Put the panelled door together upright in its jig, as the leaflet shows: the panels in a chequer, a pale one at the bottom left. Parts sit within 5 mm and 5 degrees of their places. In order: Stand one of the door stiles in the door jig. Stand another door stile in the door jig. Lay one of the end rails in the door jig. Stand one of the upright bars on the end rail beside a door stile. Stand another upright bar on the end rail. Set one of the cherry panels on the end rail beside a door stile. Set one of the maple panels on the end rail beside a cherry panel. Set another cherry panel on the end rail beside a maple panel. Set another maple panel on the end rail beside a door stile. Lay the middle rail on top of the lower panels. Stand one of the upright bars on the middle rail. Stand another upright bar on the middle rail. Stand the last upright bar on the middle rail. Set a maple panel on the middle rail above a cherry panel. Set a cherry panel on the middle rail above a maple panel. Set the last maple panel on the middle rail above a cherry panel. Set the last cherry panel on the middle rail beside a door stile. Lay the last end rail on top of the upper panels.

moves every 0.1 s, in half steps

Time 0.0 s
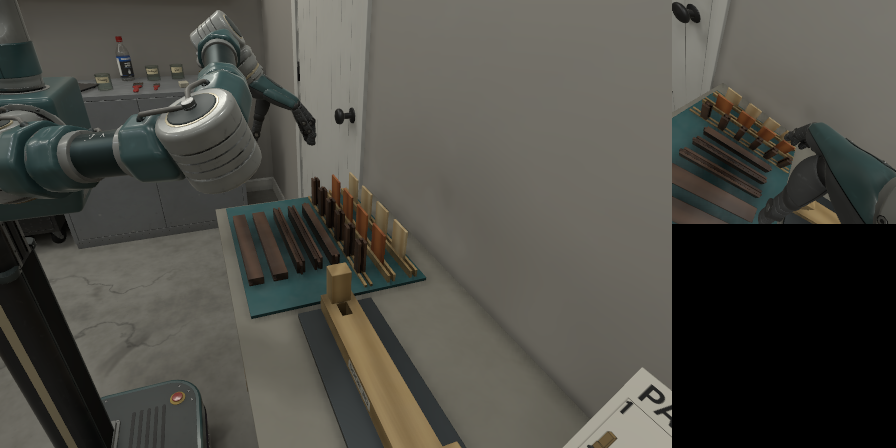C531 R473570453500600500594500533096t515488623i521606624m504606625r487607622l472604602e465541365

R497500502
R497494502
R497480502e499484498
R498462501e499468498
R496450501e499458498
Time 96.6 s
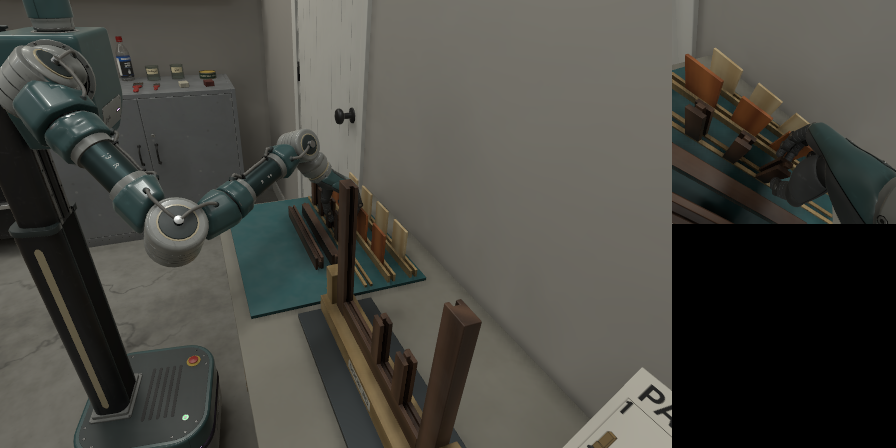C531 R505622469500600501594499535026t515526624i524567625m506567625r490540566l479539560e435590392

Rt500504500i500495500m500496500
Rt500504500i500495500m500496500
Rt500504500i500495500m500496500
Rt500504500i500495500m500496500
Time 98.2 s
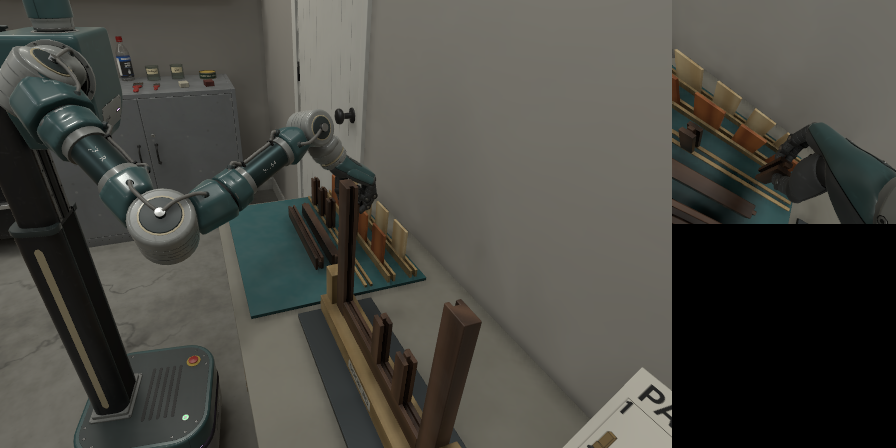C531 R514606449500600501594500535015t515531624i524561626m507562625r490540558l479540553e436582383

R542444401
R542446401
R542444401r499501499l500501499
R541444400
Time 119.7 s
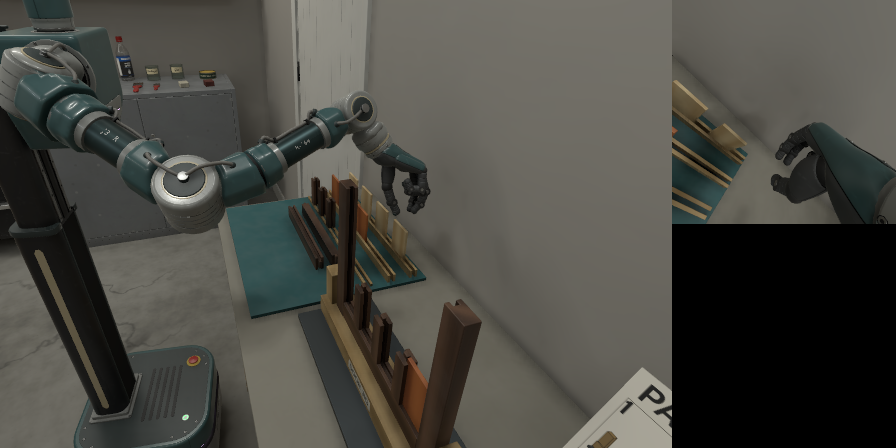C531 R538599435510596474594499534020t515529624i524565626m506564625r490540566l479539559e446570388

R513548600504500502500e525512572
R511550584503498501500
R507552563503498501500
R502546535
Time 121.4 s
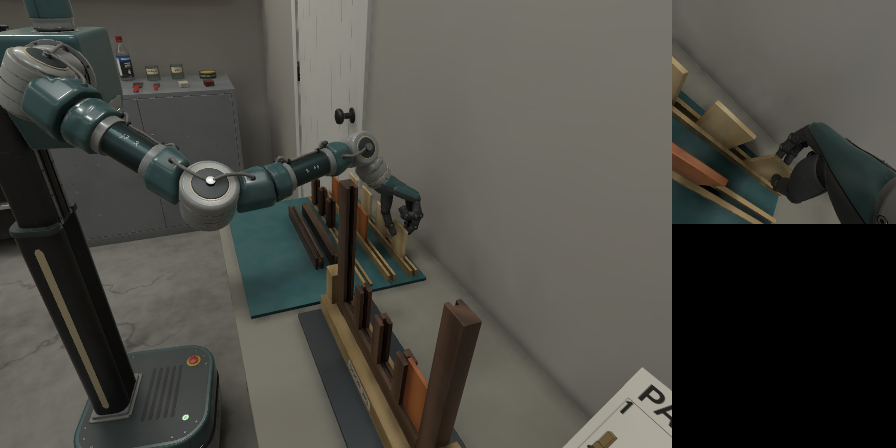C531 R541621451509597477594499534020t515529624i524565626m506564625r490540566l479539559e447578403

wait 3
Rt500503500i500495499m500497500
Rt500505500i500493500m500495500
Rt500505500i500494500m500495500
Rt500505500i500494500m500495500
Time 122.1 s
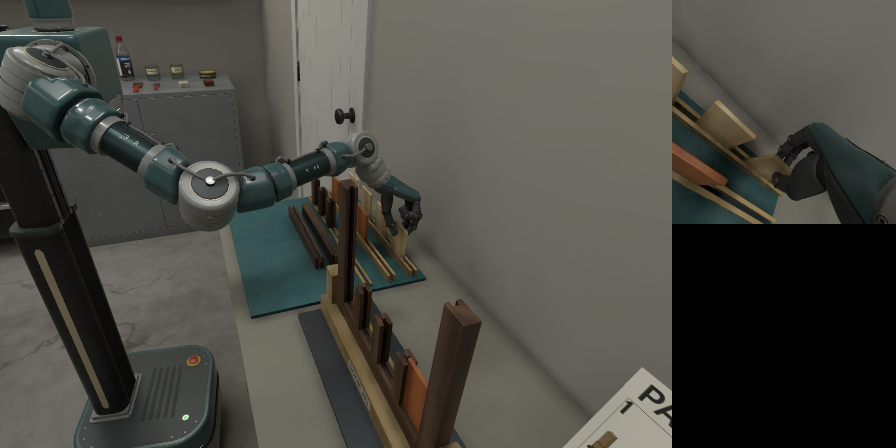C531 R541621451509597477594499534013t515533625i524560626m506561625r490540566l479539559e447578403

Rt500505500i500493500m500495500
Rt500505500i500494500m500495500
Rt500501500i500497499m500495500
Ri500499499m500495500
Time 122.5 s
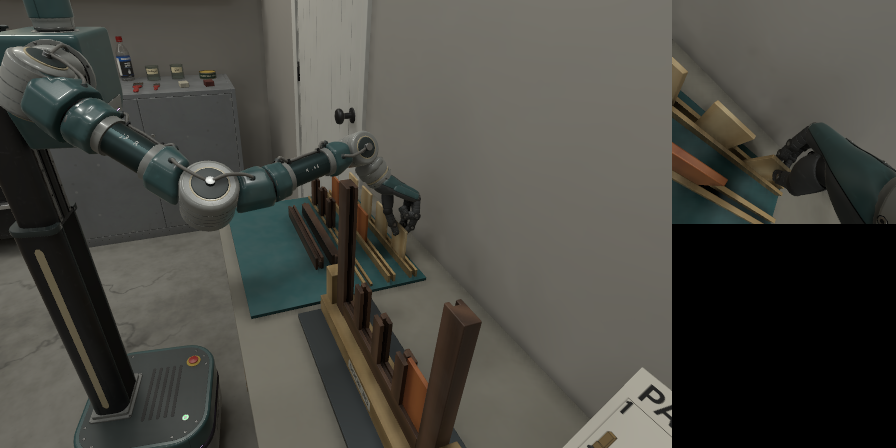C531 R541621451509597477594499534004t515536625i524554627m506555626r490540566l479539559e447578403

Rt500507498i499495499m500499499
Rt501513496i498493498m500498498r500500497l500501498
Rt501517494i498491497m500496497l501500497
R498486501t501515495m500495497r500500497l501501497
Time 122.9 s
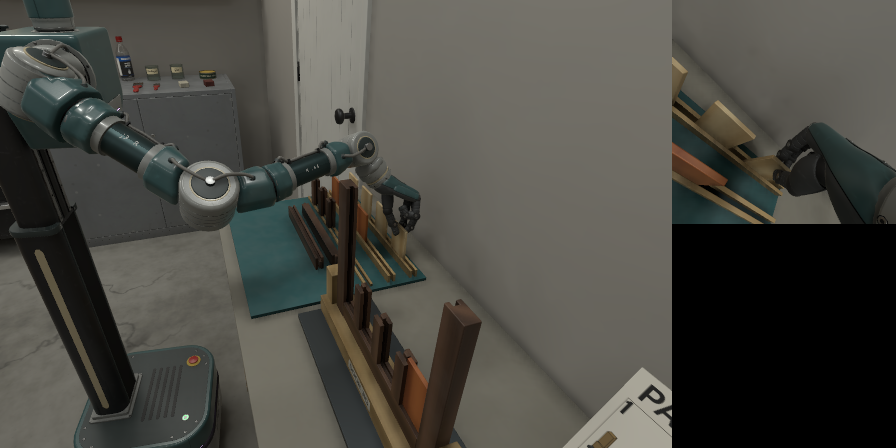C531 R541621451509597477594499534002t515537625i524553626m506554625r490540564l479539558e447578403

R497470499r500500497l501501497
R495446486
R491434470r500500497l500500498
R487430441r500501497l500500498
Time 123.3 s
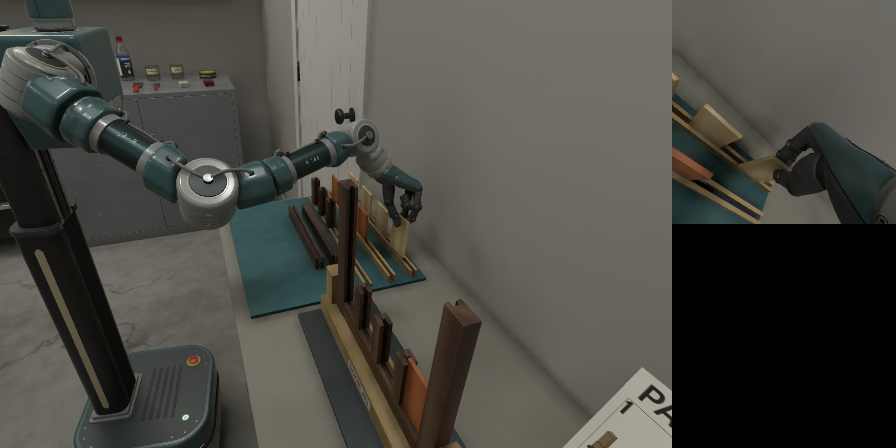C531 R540613448509597476594499534001t515538625i525553626m507555625r490540560l479540555e448576400

R482436418e487474431
R478440401t502514495m499494497r500501498l500501498
R479440398
R478440397
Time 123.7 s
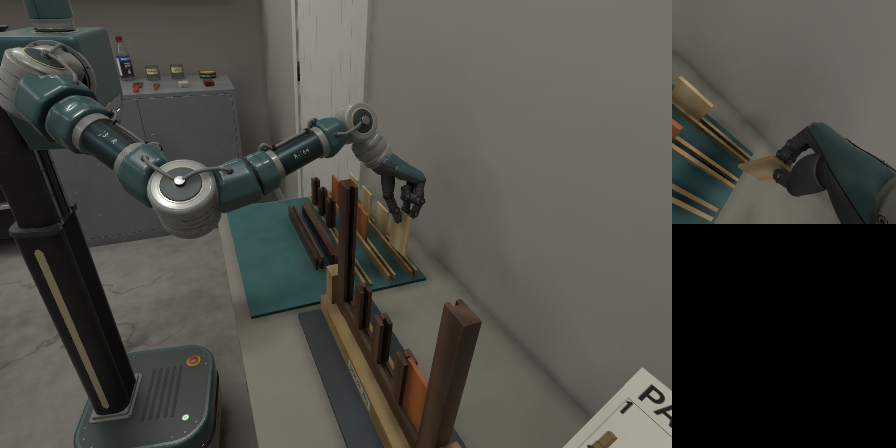C531 R537602432510597476594499534001t515538624i525553626m506555625r490541558l478541552e444571385

R479442395r500501498l500501499
R478444394
R478448394
R477450392r499501499
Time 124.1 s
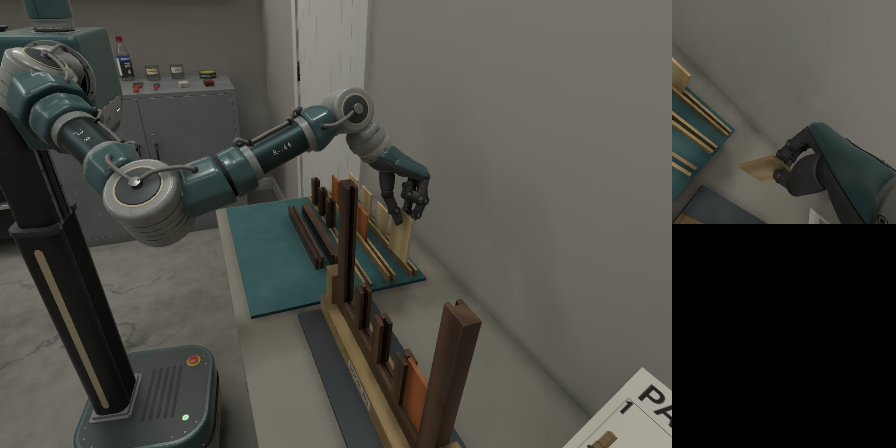C531 R533590408509597476594499534001t515538624i525553626m506555625r490542556l478542551e437565372

R477452392
R478452389
R478456389e463464453
R477458388
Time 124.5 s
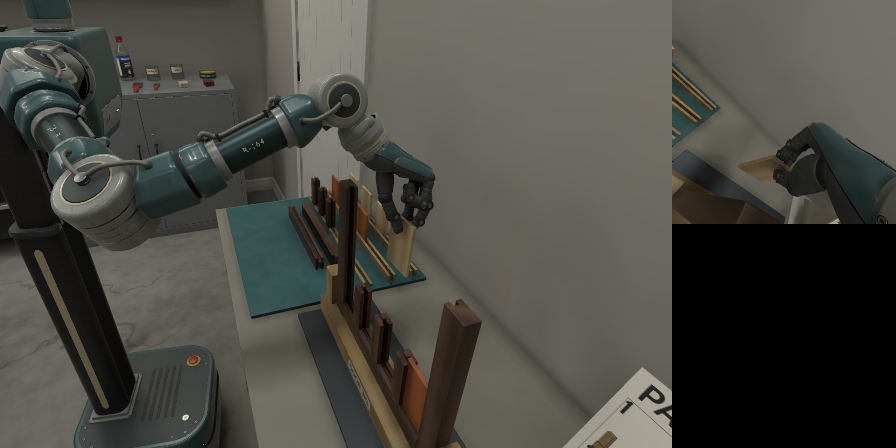C531 R530581386509597476594499534001t515538624i525553626m506555625r489542556l478542551e430559361

R477464388
R477474385
R475484386
R478498397
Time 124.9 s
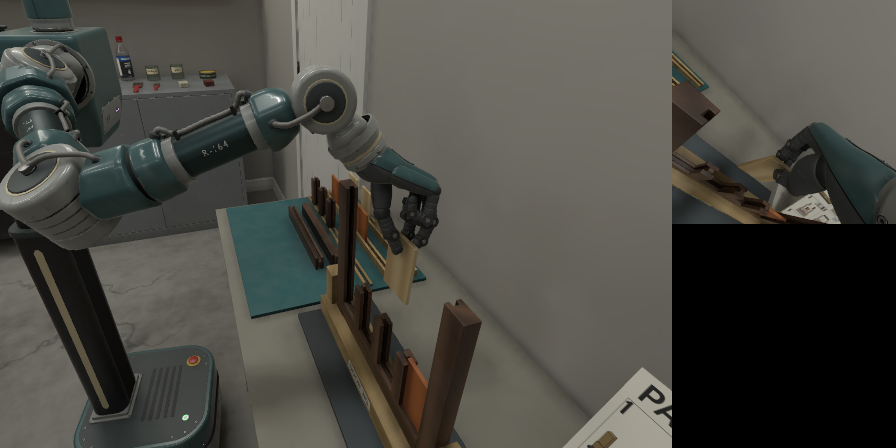C531 R526576362509597476594500534001t515538624i525553626m506555625r489543556l478542551e422554354

R481510416
R488522450
R494526480t503514495r500501500
R497520499
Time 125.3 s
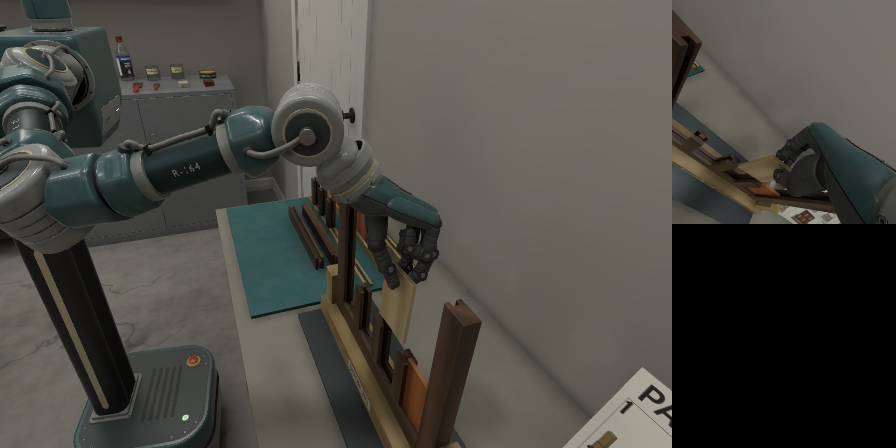C531 R524579350509597476594500534001t515538624i525553626m506555625r490543556l478542551e418553351

hold
hold
hold
hold
R497498502502502499500
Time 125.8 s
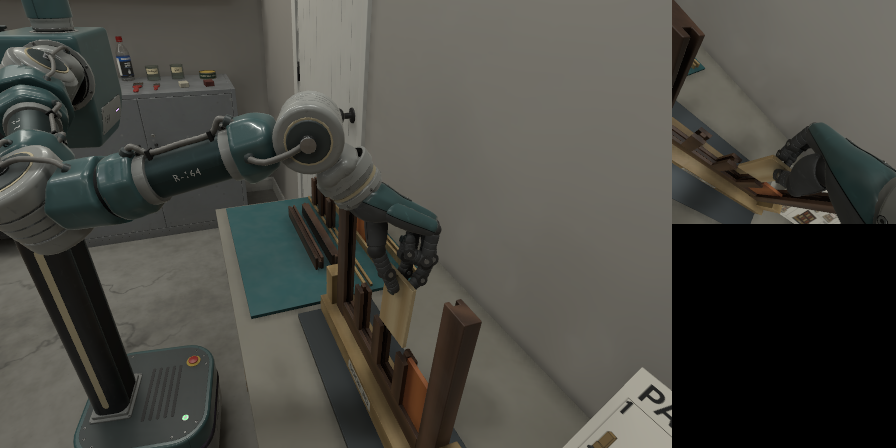C531 R524581350509597476594500534001t515538624i525553626m506555625r490543556l478542551e418554351

R497500502501504497500
R497502502502506496500
R497502502504506495500
R498504501504506495500
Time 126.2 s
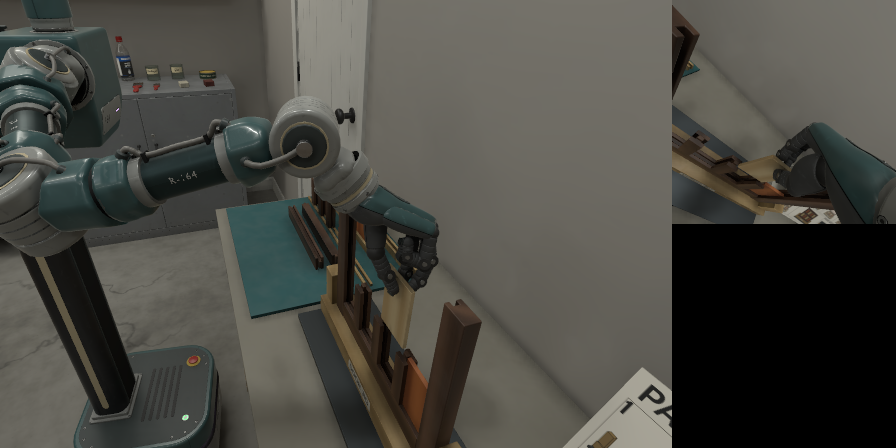C531 R524581350510597477595497531001t515538624i525553626m506555625r490543556l478542551e417554351

R498506501501504494500
R498510501t503514495i497491496
R497510502
R497510502
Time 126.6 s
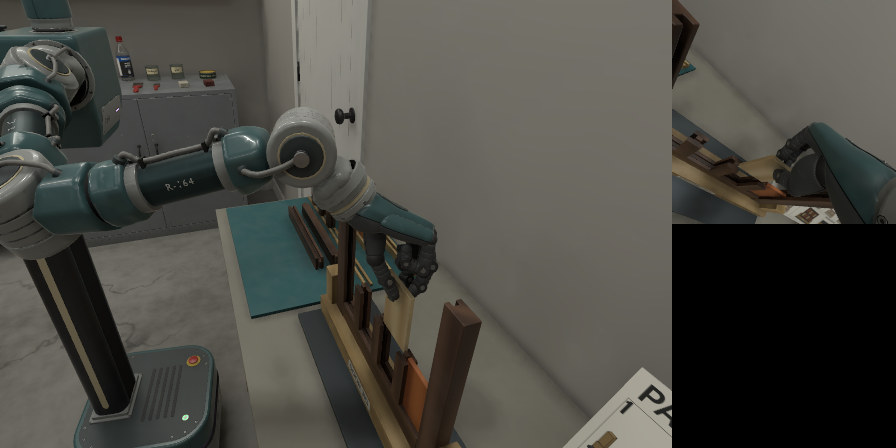C531 R524584350512597478595495529001t515538624i524553626m506555625r490543556l478542551e415554350

R497506502
R497502502
hold
R497498502
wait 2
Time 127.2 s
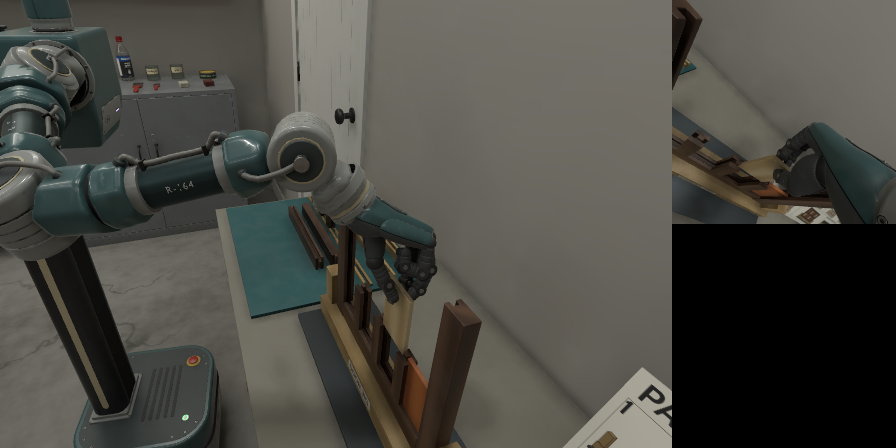C531 R524585350512597478595495529001t515538624i524553626m506555625r490543556l478542551e415554350

R497508502
R497520502
R497538502
R497550502
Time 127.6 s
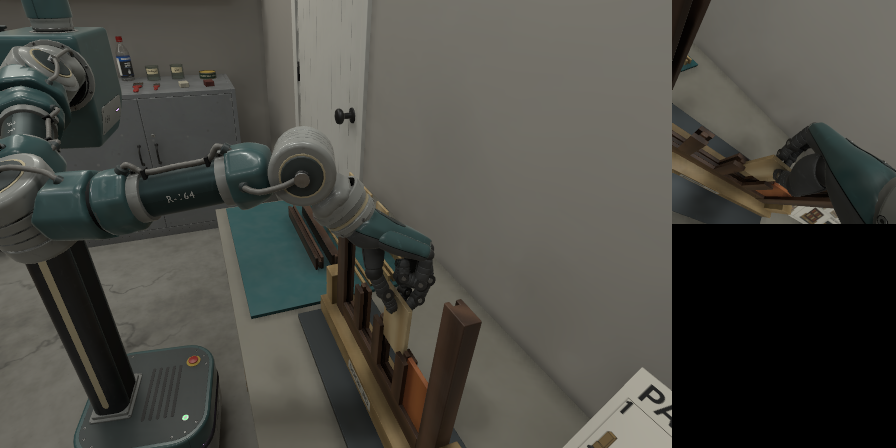C531 R524590350512597478595495529001t515538624i524553626m506555625r490543556l478542551e414555350

R497560502
R497560502
R497554502
R497544502
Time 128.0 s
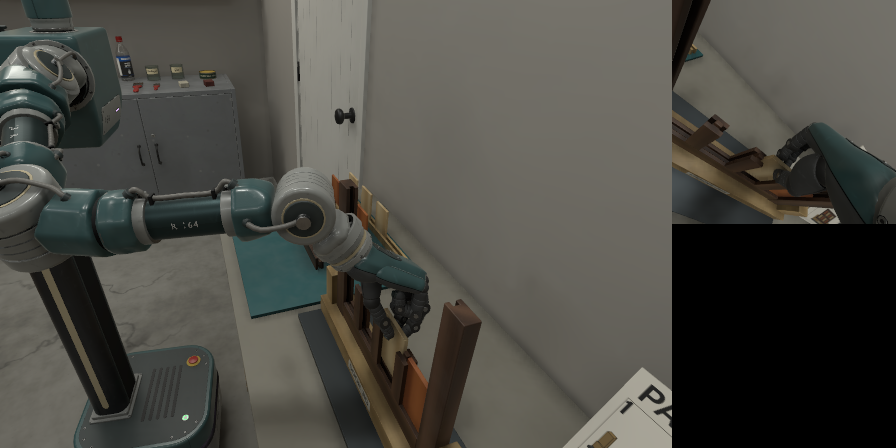C531 R524601350512597478595495529001t515538624i524553626m506555625r490543556l478542551e413559350

R497532502
R497520502
R497508502
hold
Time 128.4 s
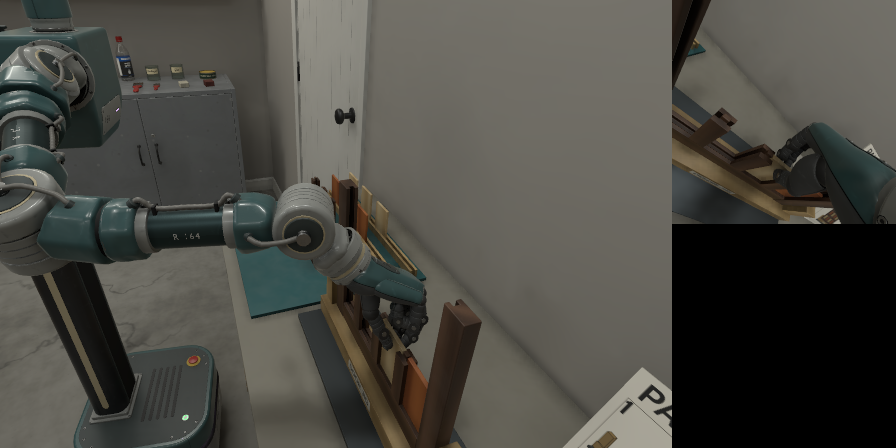C531 R524605350512597478595495529001t515538624i524553626m506555625r490543556l478542551e413560350

hold
Rt502507498i499495499m500497499
Rt501500500i500499500m500499500
Rt500499500i500501500m500501500
Rt500499500i500502500m500502500
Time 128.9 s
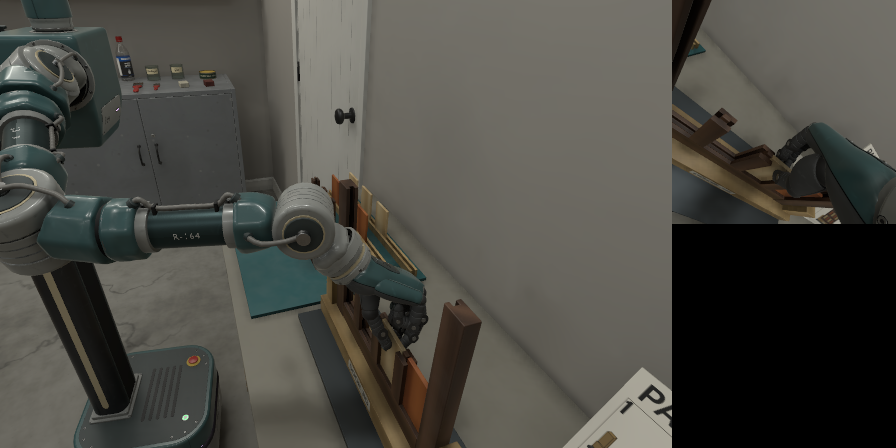C531 R524605350512597478595495529004t515536625i524554626m506556625r490543556l478542551e413560350

Rt500499500i500503500m500503500
Rt500498500i500503500m500503500
Rt500492500i499510500m500508500r500498504l501498502
Rt500494500i499508499m500506500r500499503l500499502
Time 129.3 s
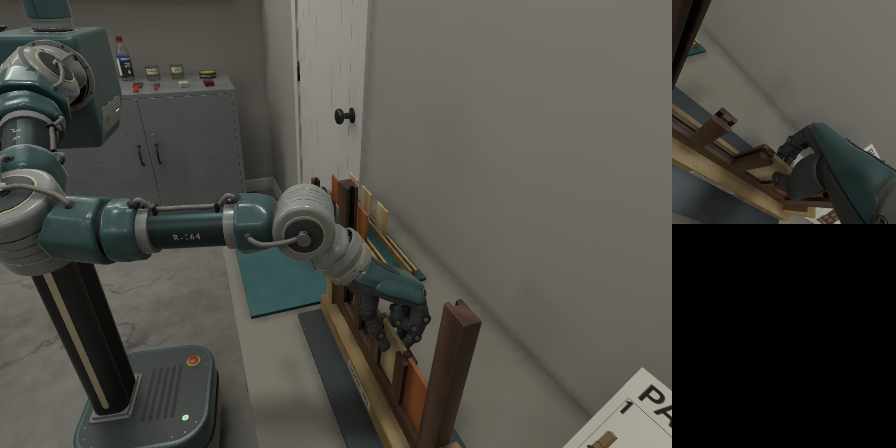C531 R524606350512597478595495529011t515533625i524559626m506560625r490543557l478541552e413560350

Rr500498507l501498505
Rl500500504
Rm500501500r500500504l500499502
Rr500500502l500500502
Rr500500502
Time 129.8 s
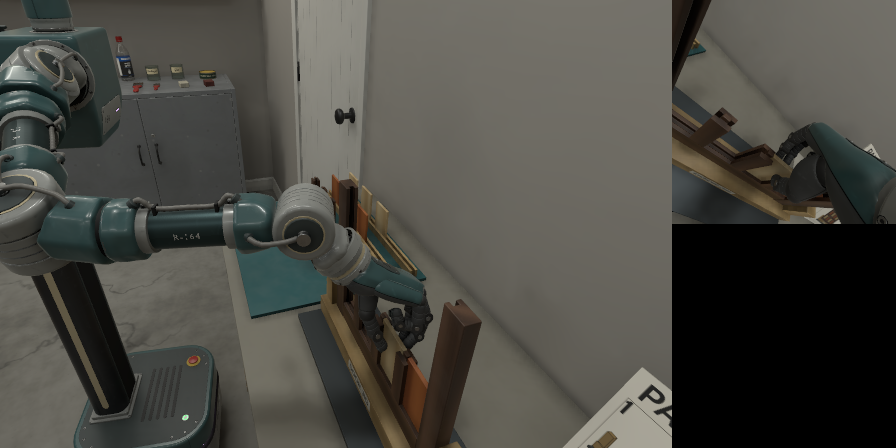C531 R524606350512597478595495529020t515529625i523564625m506564625r490541564l478540556e413560350

hold
Rl501500502
Rr500500501
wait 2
R497486502
R498470504
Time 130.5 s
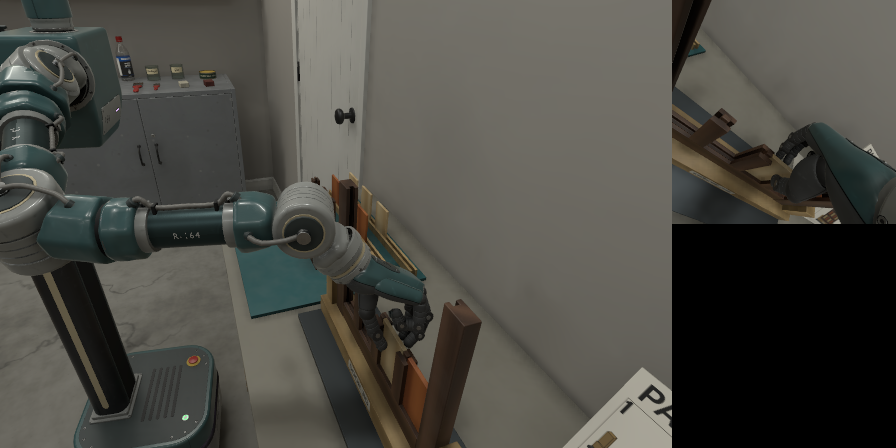C531 R524605350512597478595495529021t515529625i523564625m506565625r490541566l479540559e413560350

R501450516
R504440534
R510440564
R514450588e531500517
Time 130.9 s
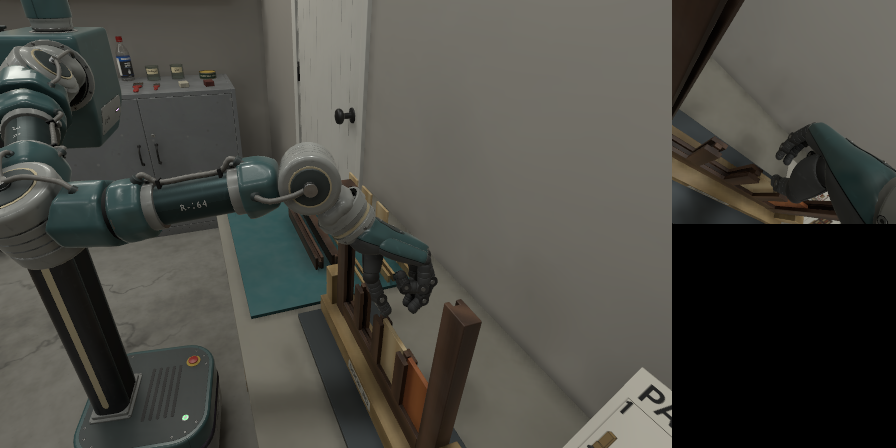C531 R526593359512597478595495529021t515529625i523564625m506565625r490541566l479540559e415558351

R518458604
R518458609
R516462615
R513468615
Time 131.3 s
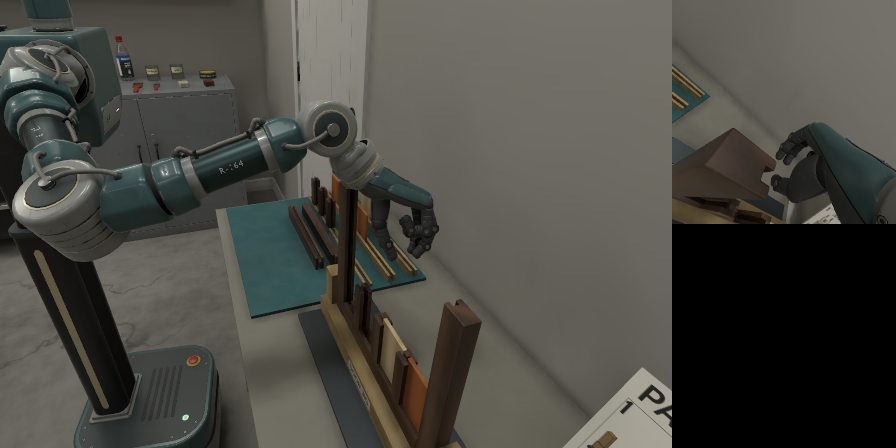C531 R529586380512597478595495529021t515529625i523564625m506565625r490541566l479540559e424560357

R508478618502498503500
R505484618503496505500
R501494618505496507500
R495502617505496507500
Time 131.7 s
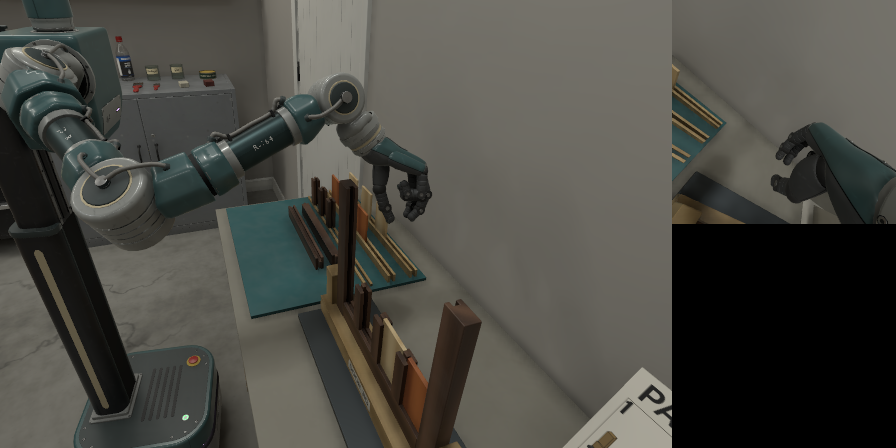C531 R530584404509598480595497531021t515529625i523564625m506565625r490541566l479540559e433563366

R491510618506496505500
R488516617506496505500e534512547
R487524616505496504500
R483528613505496504500
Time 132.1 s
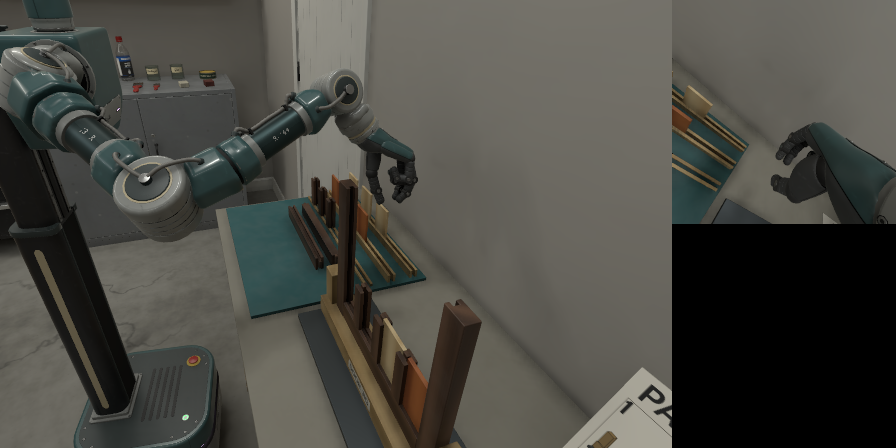C531 R528587427506599484594499534021t515529625i523564625m506565625r490541566l479540559e440566376

R482534612
R481538610501498502500
R478544610
R477546608
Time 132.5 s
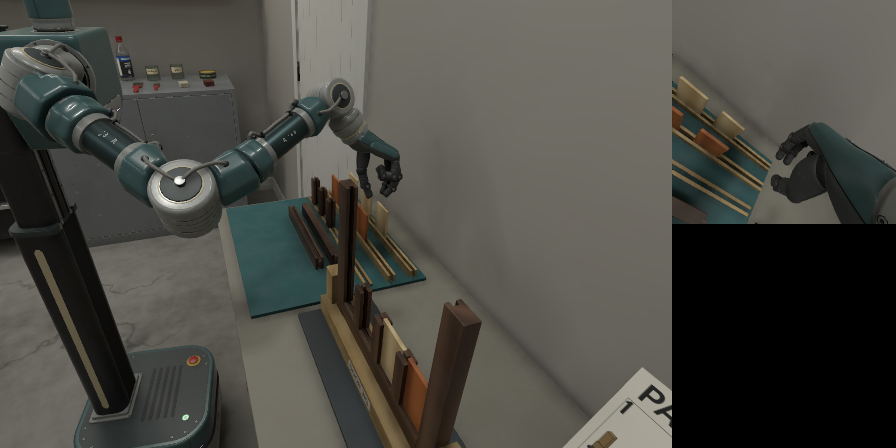C531 R524596449505599485594500535021t515529625i523564625m506565625r490541566l479540559e445571387

R476550606
R475552602499502498500
R478554585
R483552565
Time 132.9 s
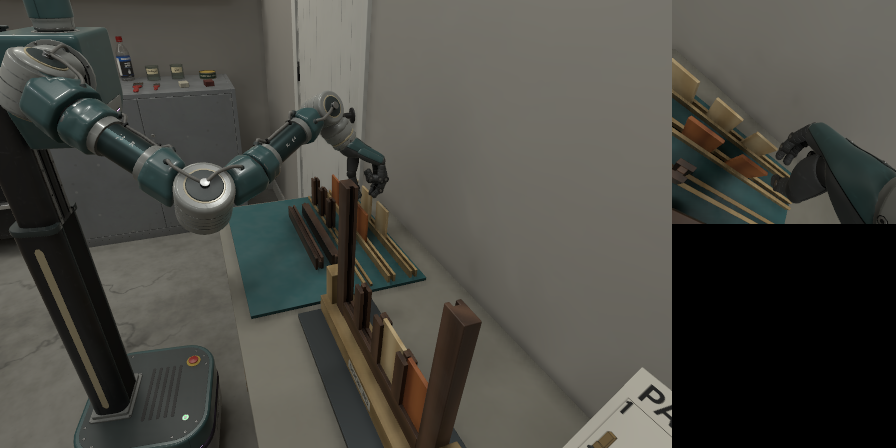C531 R520606467506599485594500534021t515529625i523564625m506565625r490541566l479540559e447578399

R490546536
R493536514
R497518502
hold
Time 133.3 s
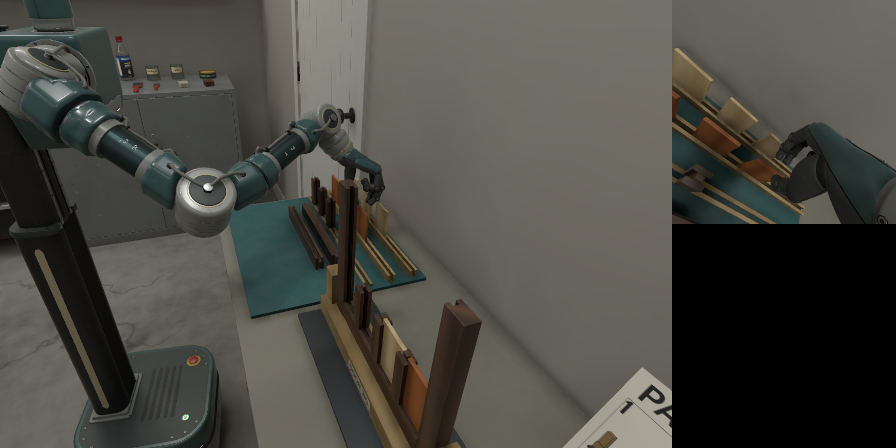C531 R519612470506599485594500534021t515529625i523564625m506565625r490541566l479540559e446581403

R498500501
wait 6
R497508499
R497520499
R497532499e496506498
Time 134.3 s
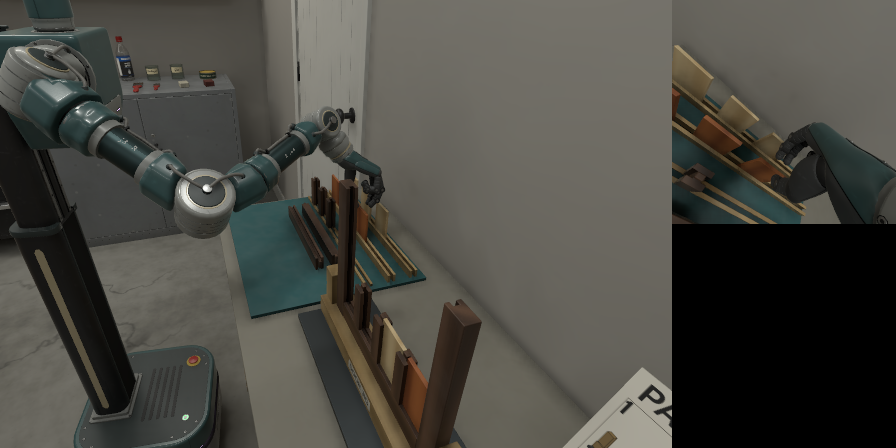C531 R519614470506599485594500534021t515529625i523564625m506565625r490541566l479540559e445582402

R498534501
R498530501
R497524502
R497514502
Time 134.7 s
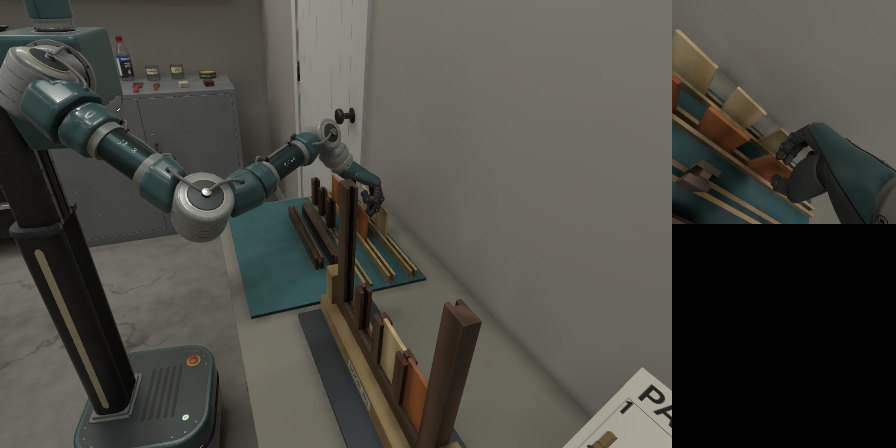C531 R519620470506599485594500534021t515529625i523564625m506565625r490541566l479540559e444584402

hold
R498498501499500498500
hold
hold
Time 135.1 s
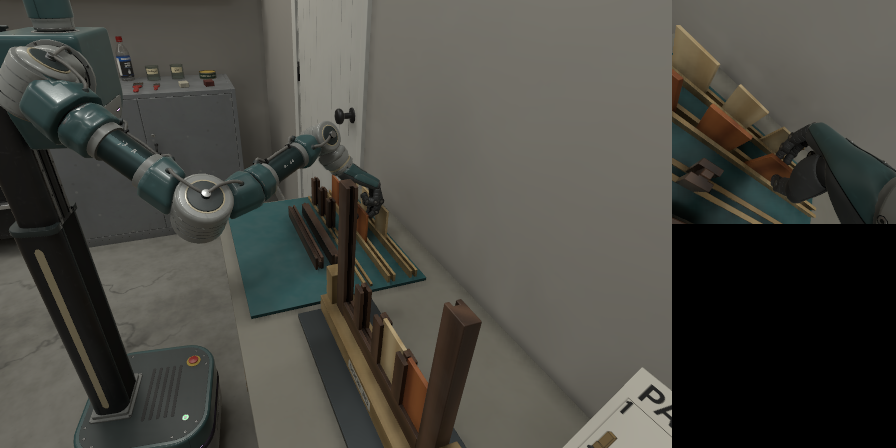C531 R519621470506599485594499534021t515529625i523564625m506565625r490541566l479540559e444584402

Rt500506500i500495500m500495500
hold
Rt500506500i500495500m500494500
Rt500506500i500495500m500494500
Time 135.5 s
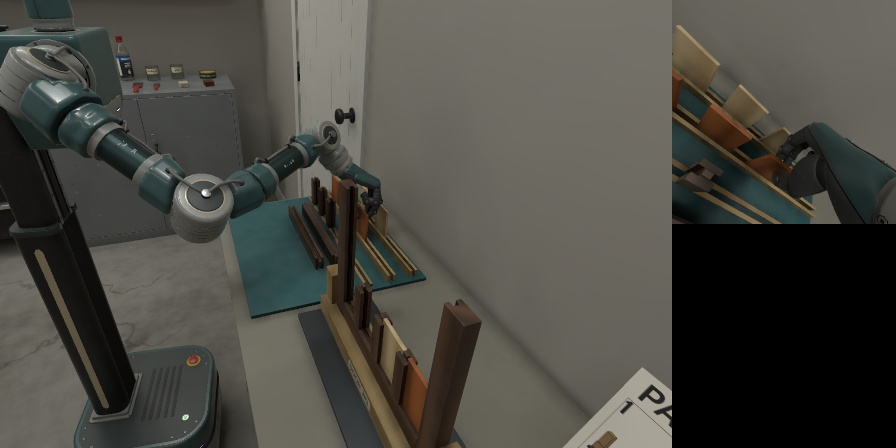C531 R519621470506599485594499534010t515534625i523560625m506560626r490541566l479540559e444584402

Rt500506500i500495500m500494500
Rt500506500i500495500m500494500
Rt500501499i500494499m500499499
Rt500507498i500498499m500497498
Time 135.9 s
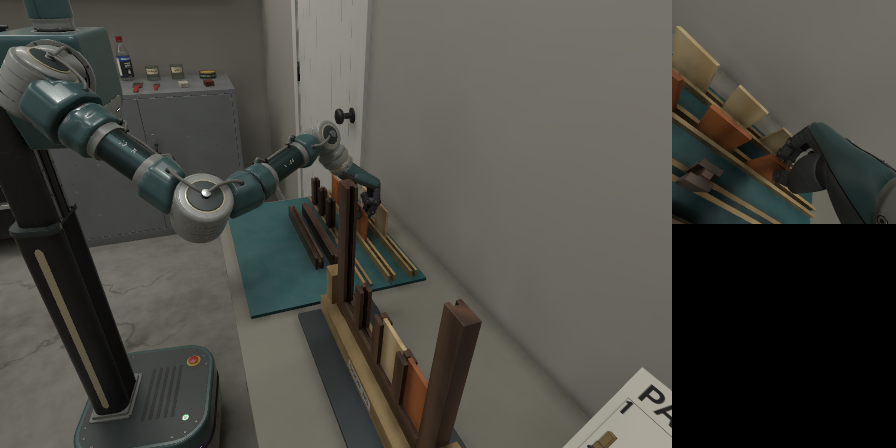C531 R519621470506599485594499534003t515537625i524554626m506555626r490541566l479540559e444584402

Rt501513495i499497498m499496497r500500498l500500498
Rt501517494i499496498m499493497r500500497
R498492501i498494498l501500497
R498480501t501514495r500500497
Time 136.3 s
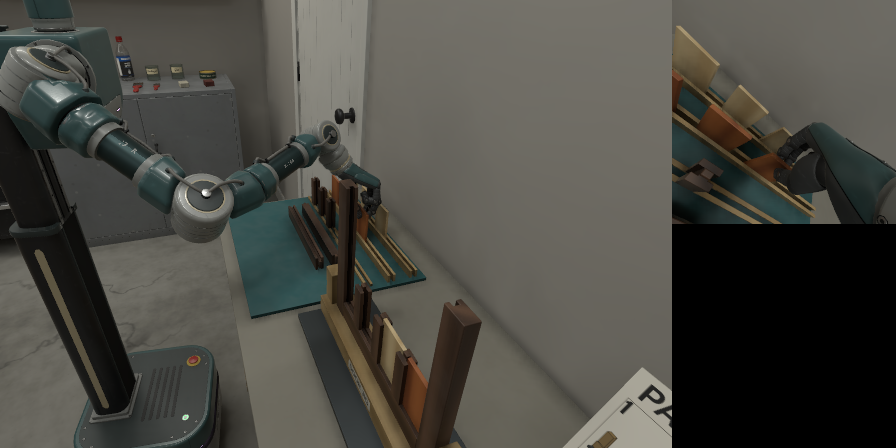C531 R519621470506599485594499534001t515539625i524556626m506555626r490541563l479540557e444584402

R499462496r500500497l501501498
R500444486i499493497l500500498
R504432463r500500497l500500498
R508432437
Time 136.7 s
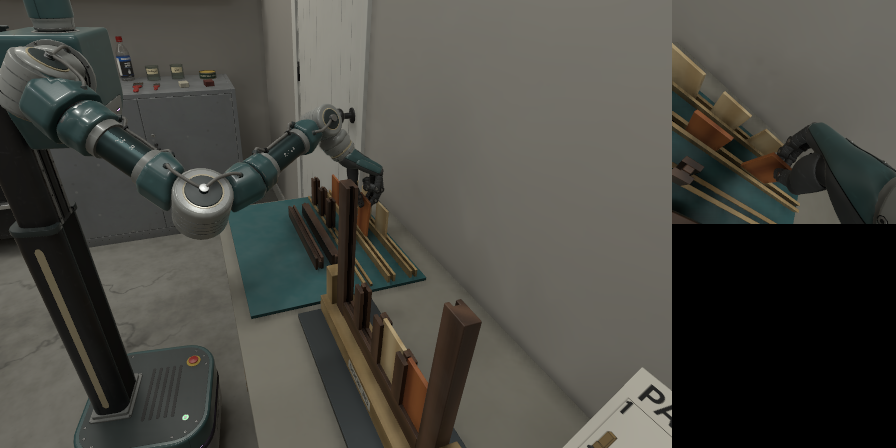C531 R520610465507599484594499534001t515539625i524555625m506555626r490541560l479540554e445580400

R510438416r500501497l500501498
R511438406
R512436404e490460436
R512436404r500501498l500501498
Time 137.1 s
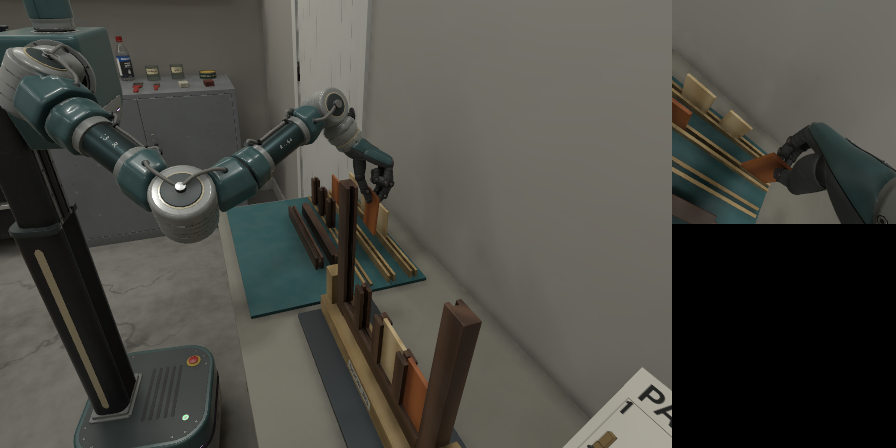C531 R523598446507599484594499534001t515539625i524555625m506555626r490541558l478541552e444574387

R512438404
R511440403
R507442401
R503444398501500502500
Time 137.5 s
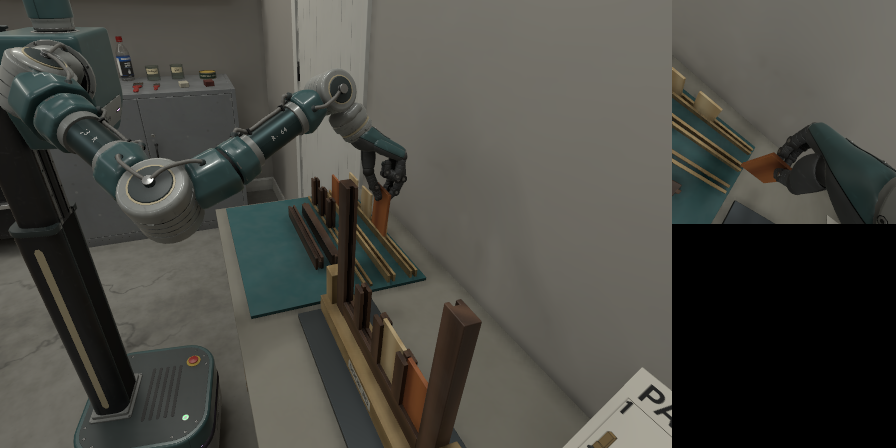C531 R526586426506599484594499534001t515539625i524555625m506555626r490542556l478542551e440567377

R502446397
R501448398
R498454395
R496456394
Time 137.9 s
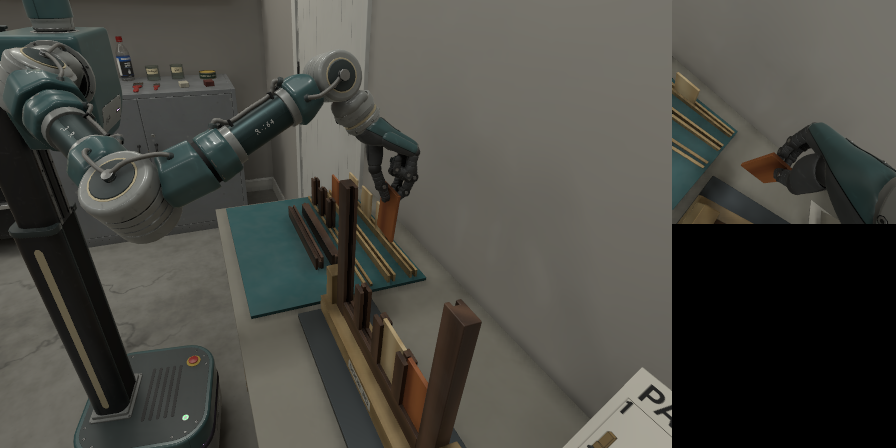C531 R526577407506599485594500534001t515539625i524555625m506555626r490542556l478542551e435561367

R490462393
R484470392
R474486392
R466502393e441480448
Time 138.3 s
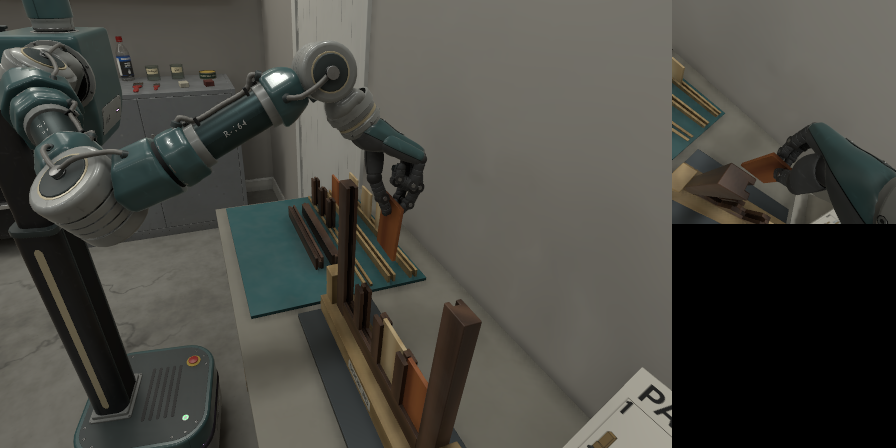C531 R523572383506599485594500534001t515539625i524555625m506555626r490542556l478542551e428557359

R461518403
R464528418
R474534448
R486532476
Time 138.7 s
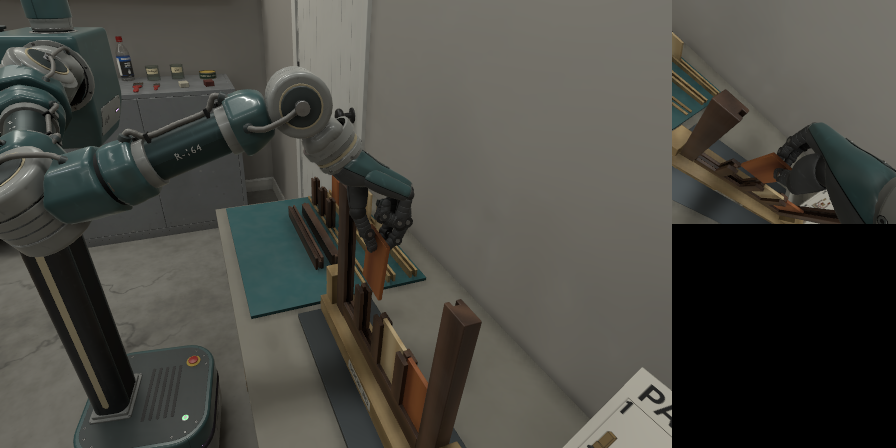C531 R518578368506599485594500534001t515539625i524555625m506555626r490542556l478542551e416554350

R495524496
R498512501
hold
hold
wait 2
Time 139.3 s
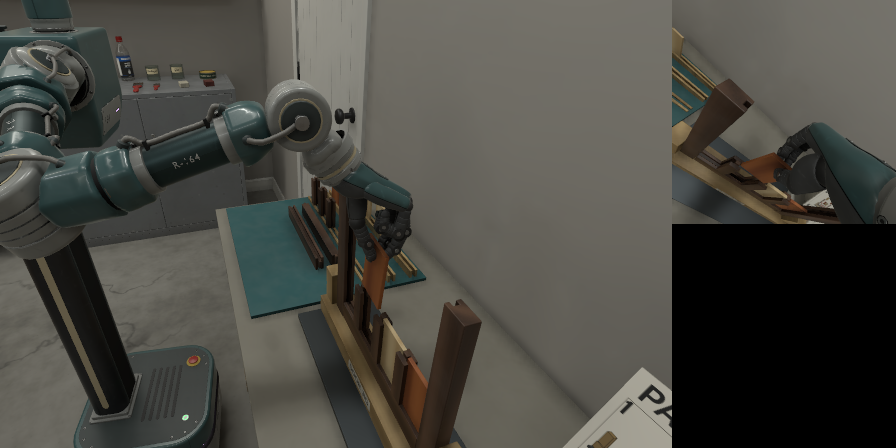C531 R518581367505599485594500534001t515539625i524555625m506555626r490542556l478542551e415554350

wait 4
R497500502498498497500
R495502503498498494500
R494506502498496494500
R494508502500496493500
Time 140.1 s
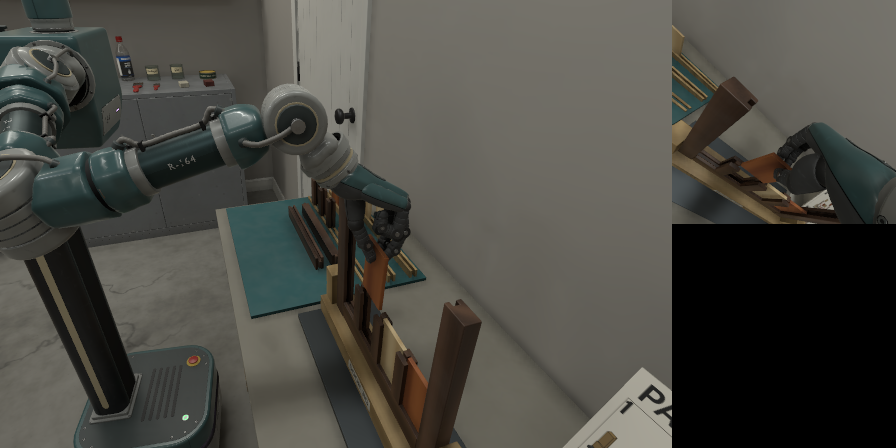C531 R517581367508598484593498535001t515539625i524555625m506555626r490542556l478542551e413554349

R496512501
R498512501
R499512503
R498510504
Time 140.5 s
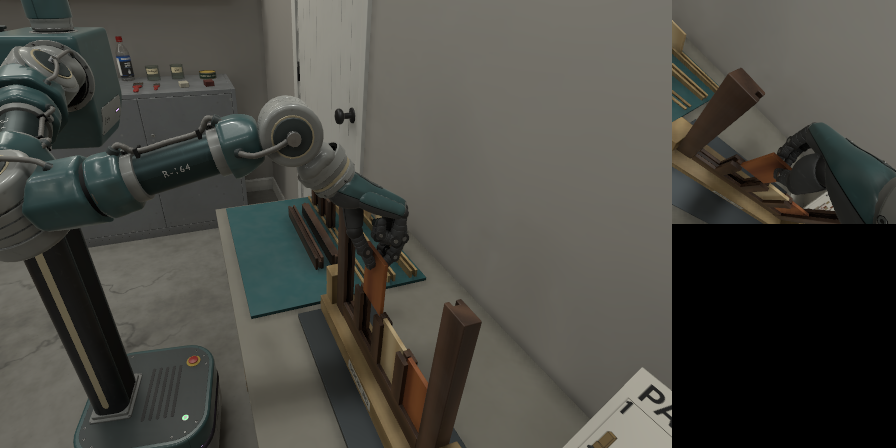C531 R518584367510598484593496537001t515539625i524555625m506555626r490542556l478542551e412554348

hold
hold
hold
hold
R498508501
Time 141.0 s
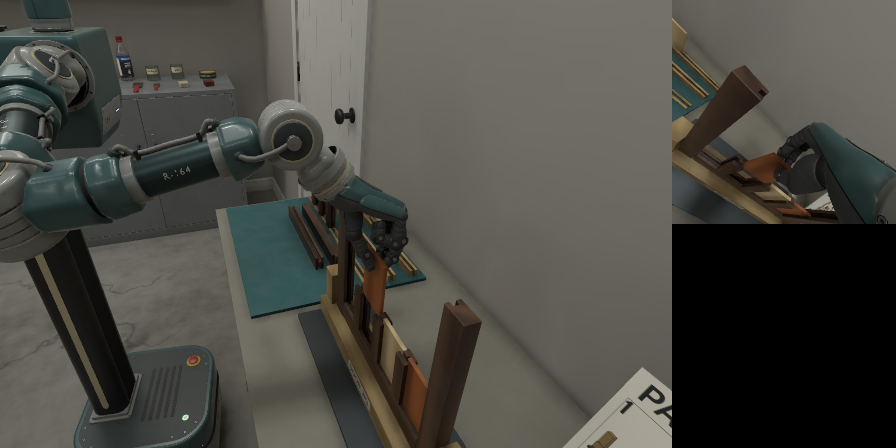C531 R517585367510598484593496537001t515539625i524555625m506555626r490542556l478542551e412554348

R498520501
R497540502
R497552502
R497560502499500498500
